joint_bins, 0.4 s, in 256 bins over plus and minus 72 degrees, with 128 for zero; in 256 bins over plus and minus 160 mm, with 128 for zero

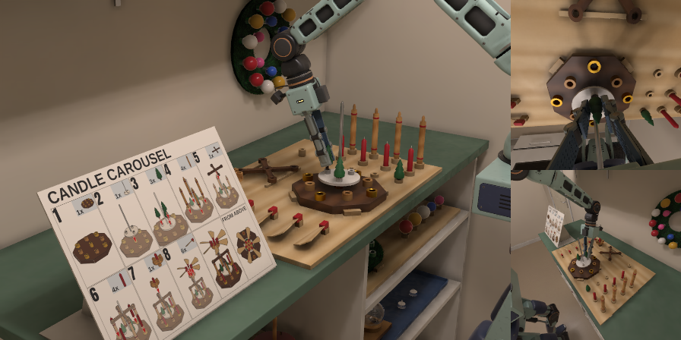R joints -6 44 1 85 -4 71 -6, 499 39 109, -34 -10 -94, 27 -96 1, 24. Torso joints 415. Base. Camera -272 1395 649, 55 -76 -35, -81 -59 0

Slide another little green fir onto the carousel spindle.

128 129 128 128 128 127 128 0 128 128 128 128
